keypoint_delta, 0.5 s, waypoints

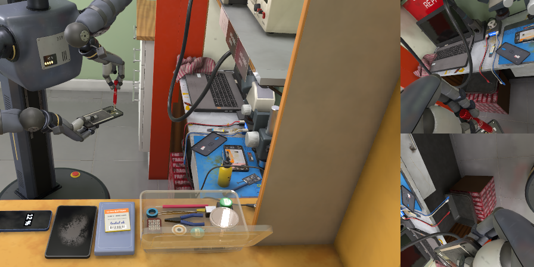R -276 799 1239, 67 -15 73, 23 97 -1, 2, tips 14 36 125, 20 54 125, 4 53 126, -12 49 120, -27 49 109. L -219 677 1278, 6 100 1, -73 5 -68, 0, tips 15 -40 123, 25 -55 126, 6 -52 125, -10 -42 59, -22 -41 53. Camera 1711, 6 55 83, 99 -10 0

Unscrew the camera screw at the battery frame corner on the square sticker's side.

R500500501501504500499495500t501528487i499477489m500497499r501496498l500500500 L496501518504499492513497453t501494498i498505498m501500499r500499499l500500500
